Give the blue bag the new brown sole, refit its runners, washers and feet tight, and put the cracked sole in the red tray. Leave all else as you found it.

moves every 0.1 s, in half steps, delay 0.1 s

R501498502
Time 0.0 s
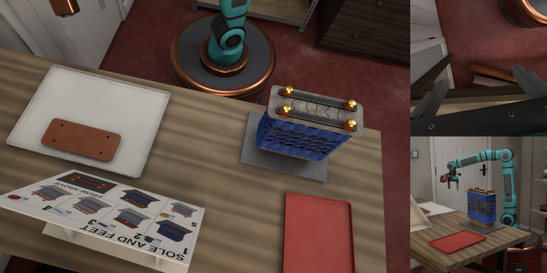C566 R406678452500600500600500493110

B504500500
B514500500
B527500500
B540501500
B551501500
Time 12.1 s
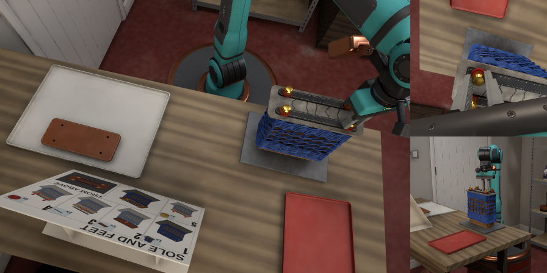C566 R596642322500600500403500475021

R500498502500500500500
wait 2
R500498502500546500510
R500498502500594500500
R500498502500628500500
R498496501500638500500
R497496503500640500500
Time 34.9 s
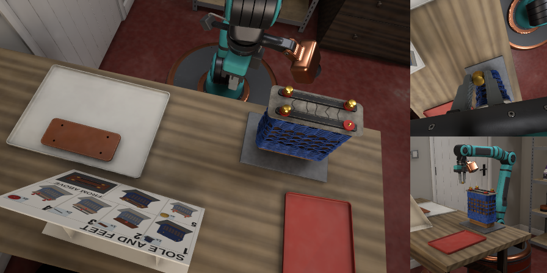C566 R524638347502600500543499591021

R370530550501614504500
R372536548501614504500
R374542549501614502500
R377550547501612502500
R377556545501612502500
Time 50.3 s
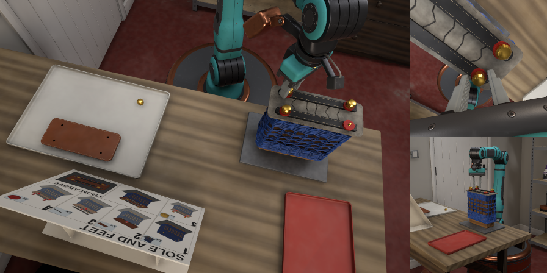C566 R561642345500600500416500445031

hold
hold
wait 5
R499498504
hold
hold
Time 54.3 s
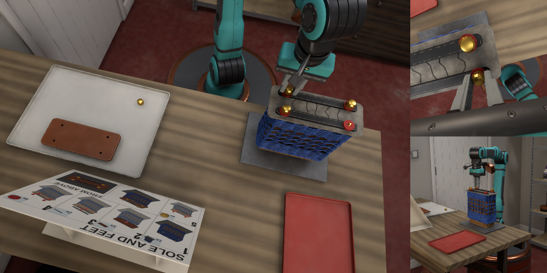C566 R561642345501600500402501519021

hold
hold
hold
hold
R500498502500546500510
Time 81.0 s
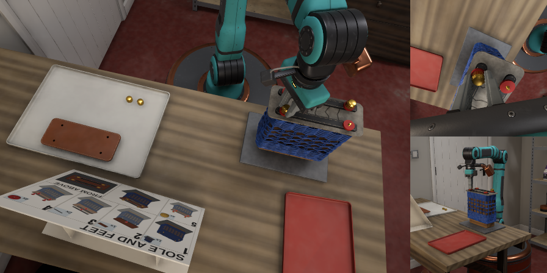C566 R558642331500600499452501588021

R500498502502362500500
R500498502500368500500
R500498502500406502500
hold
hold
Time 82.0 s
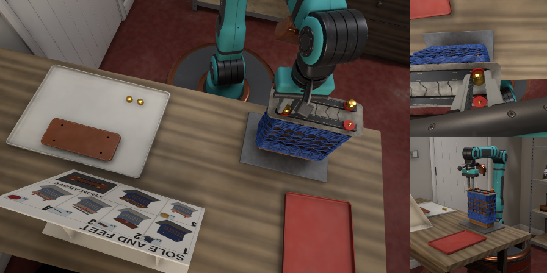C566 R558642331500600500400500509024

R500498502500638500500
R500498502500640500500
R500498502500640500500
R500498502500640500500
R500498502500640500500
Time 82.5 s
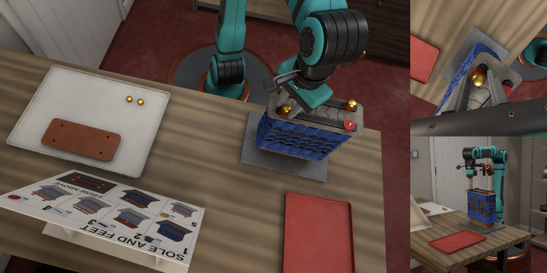C566 R558642331500600500453500588031

R500498502498640500500
R500498502498640500500
R500498502498640500500
R500498502500640500500
R500498502500640500500
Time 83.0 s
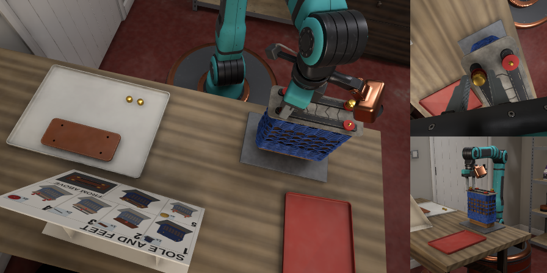C566 R558642331500600500553500585031

R501498502500640502500
R501498502498640501500
R501498502498638501500
R500498502500638500500
R500498502500640500500
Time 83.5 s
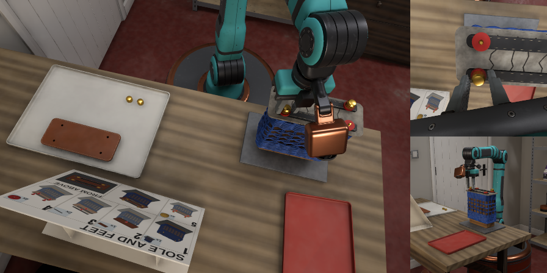C566 R558642331500600500600500496031

R500498502500640500500
R500498502500640502500
R499498504500640502500
R500498502502640500500
R500498502500640500500
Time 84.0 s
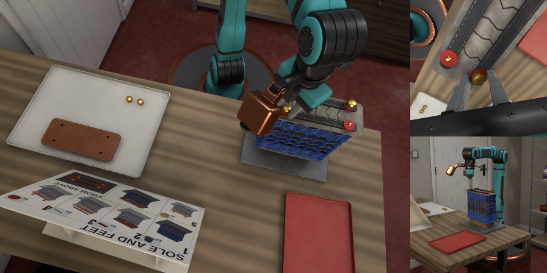C566 R558642331500600500556500417031

R500498502500640500500
R501498502500640500500
R501498502502640500500
R500498502502640500500
R500498502502632500500
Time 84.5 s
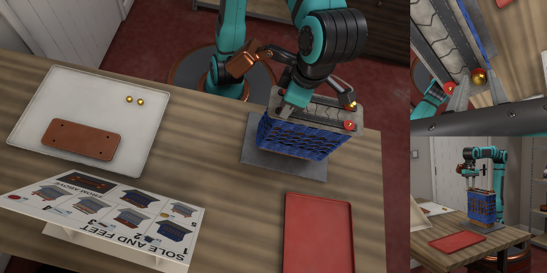C566 R558642331500600499447499415031

R500498502500592500500
R500498502500548498500
hold
hold
hold
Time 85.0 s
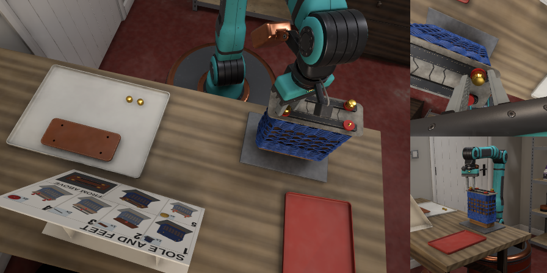C566 R558642331500600500407500462031

hold
R500498502500454500469
R500498502500406500500
R500498502500372500500
R500498502498362500500
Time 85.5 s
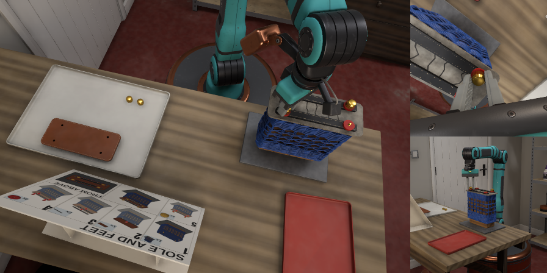C566 R558642331500600500424501435021

R500498502498360500500
R500498502498360500500
R500498502498360501500
R500498502498360501500
R500498502498360500500
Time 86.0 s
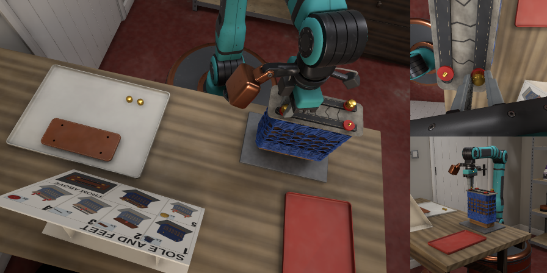C566 R558642331500600501518501402021

R500498502498360500500
R500498502498360500500
R500498502498360500500
R500498502500360500500
R500498502500360498500
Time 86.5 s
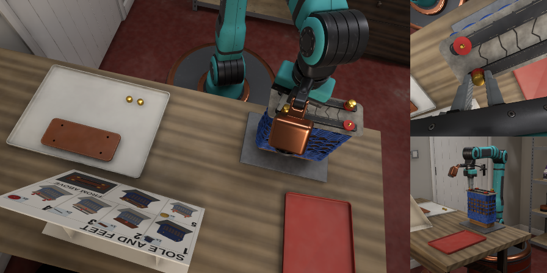C566 R558642331500600500590501457021

R500498502500360498500
R500498502500360498500
R500498502500360498500
R500498502500360498500
R500498502500360498500
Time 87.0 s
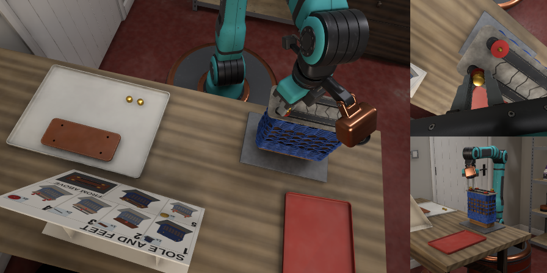C566 R558642331499600500576500565021

R500498502500360498500
R500498502500360500500
R500498502502360500500
R500498502502360500500
R500498502502362500500
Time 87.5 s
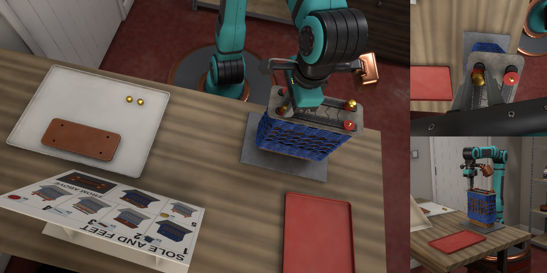C566 R558642331500600500482500598021

R500498502500362500500
R500498502500360500500
R500498502500360500500
R500498502500368502500
R500498502500406502500
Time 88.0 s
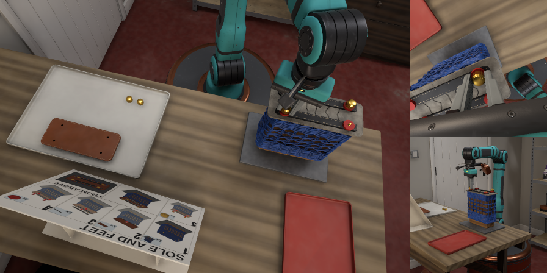C566 R558642331501600500406501534021

hold
hold
hold
hold
hold
R500498502500546500510
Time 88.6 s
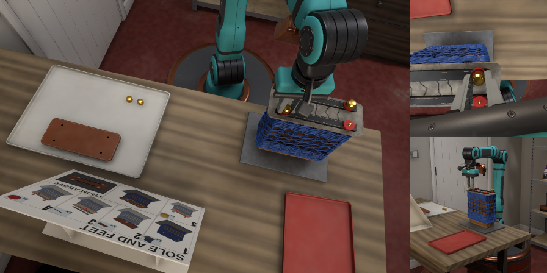C566 R558642331500600500400500504021

R500498502500592500500
R500498502500628500500
R500498502500638500500
R500498502500640500500
R500498502500640500500
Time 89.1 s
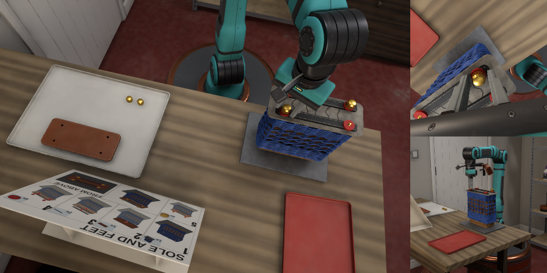C566 R558642331500600500428500570031

R500498502500640500500
R500498502500640500500
R500498502498640500500
R500498502498640500500
R500498502498640500500
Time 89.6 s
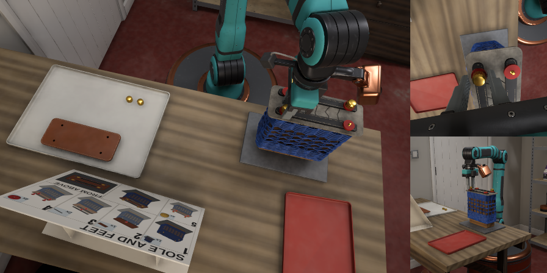C566 R558642331500600501525500597031

R500498502498640500500
R501498502500638500500
R501498504500638500500
R500498502500640500500
R500498502500640502500
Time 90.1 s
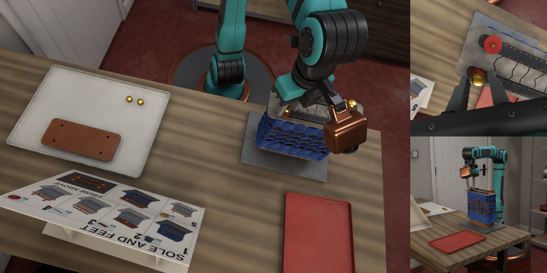C566 R558642331501600501596499528031

R500498502500640502500
R500498502500640502500
R500498502500640502500
R500498502500640502500
R501498502500640500500
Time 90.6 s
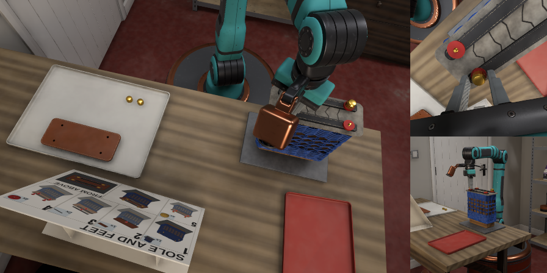C566 R558642331500600500572500430031

R501498502500640500500
R500498502500640500500
R500498502502640500500
R500498502502638500500
R500498502502638500500
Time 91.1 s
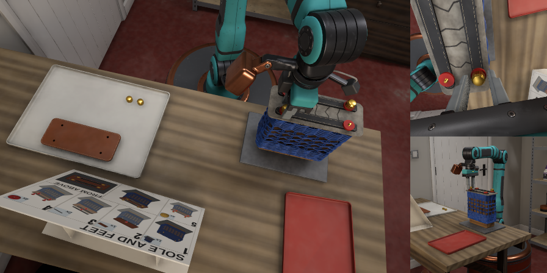C566 R558642331500600500486500401031

R500498502500640500500
R500498502500632500500
R501498502500594500500
hold
hold
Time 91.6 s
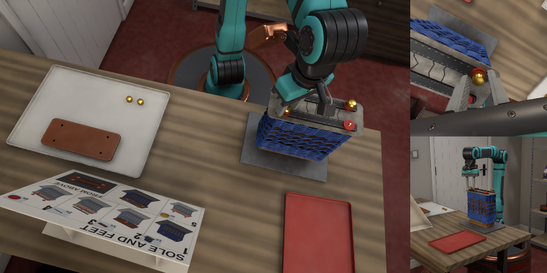C566 R558642331500600500409500459031

R500498502
R500498502500500500500
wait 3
R500498502500454500469
R500498502500408500500
R500498502500372500500
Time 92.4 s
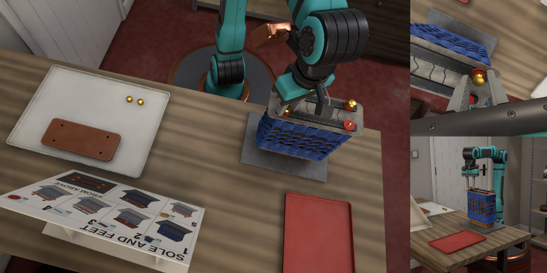C566 R558642331500600500408500461029

R500498502500362500500
R500498502500360500500
R500498502500360500500
R500498502500360500500
R500498502500360500500
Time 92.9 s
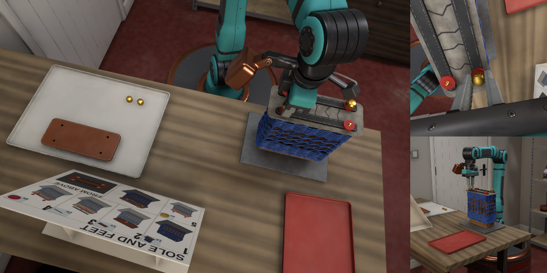C566 R558642331500600500487500401021

R500498502500360500500
R500496502500360500500
R500498502500360500500
R500498502500360500500
R500498502500360500500
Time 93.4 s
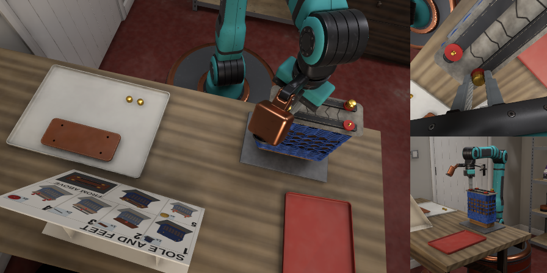C566 R558642331500600500579500439021

R500498502500360500500
R500498502500360500500
R500496502500360498500
R500498502500360498500
R500498502500360498500
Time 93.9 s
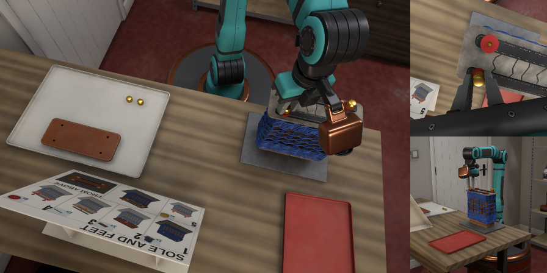C566 R558642331500600500596500528021

R500498502500360498500
R500498502500360498500
R500498502500360500500
R500496502500360500500
R500496502500360500500
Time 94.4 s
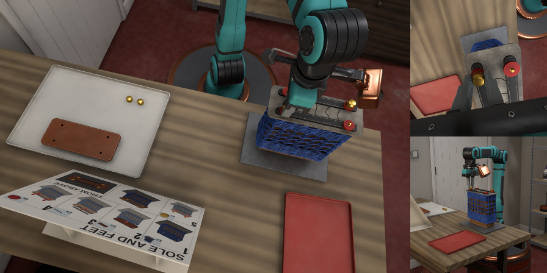C566 R558642331500600500513500599021

R500496502500360500500
R500496502502360500500
R500498502500360500500
R500498502500362500500
R500496502500368502500
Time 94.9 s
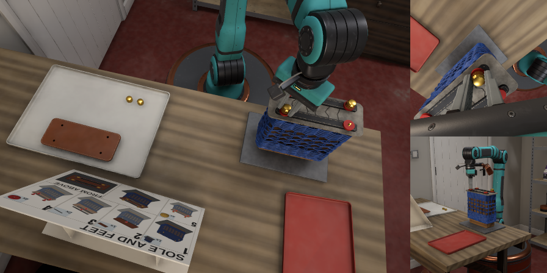C566 R558642331501600500421501561021

R500498502500406502500
hold
hold
hold
hold
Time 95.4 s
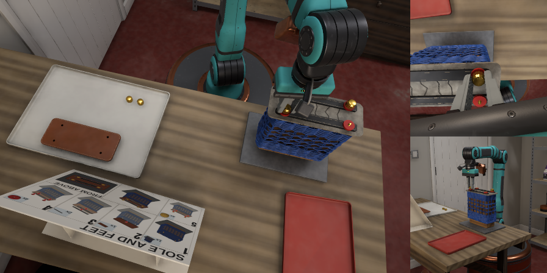C566 R558642331500600500400500504021

R500498502500546500510
R500498502500592500500
R500498502500628500500
R500498502500638500500
R500498502500640500500
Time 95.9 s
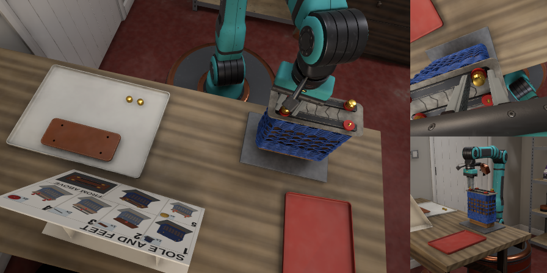C566 R558642331500600500410500544031

R500498502500640500500
R500498502500640500500
R500498502500640500500
R500498502498640500500
R499496504498640500500
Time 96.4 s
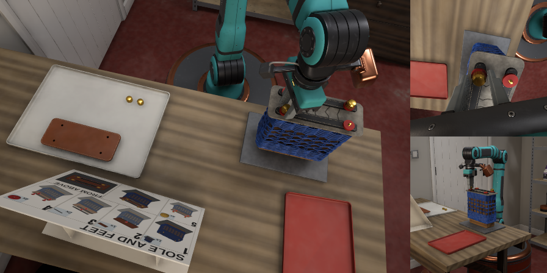C566 R558642331500600501493499600031

R501496504498640500500
R501498502498640500500
R500498502500640500500
R500498502500640500500
R500498502500640502500
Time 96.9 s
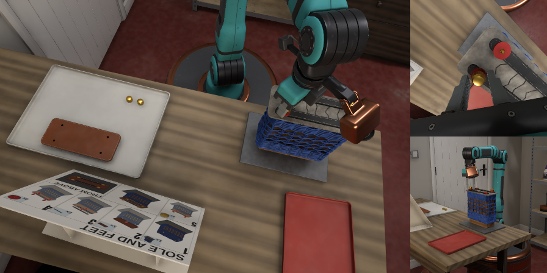C566 R558642331500600500583500556031

R500498502500638502500
R500498502500638502500
R500498502500640500500
R501498502500640502500
R501498502500640502500
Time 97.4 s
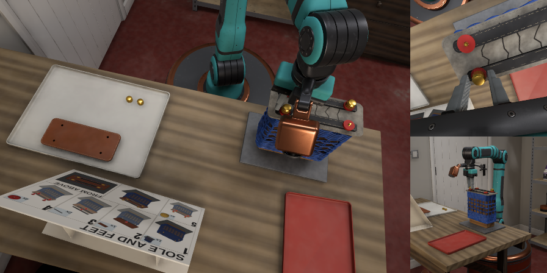C566 R558642331500600500590500456031

R501498502500640502500
R500498502500640500500
R500498502500640500500
R500498502500640500500
R500498502500640500500
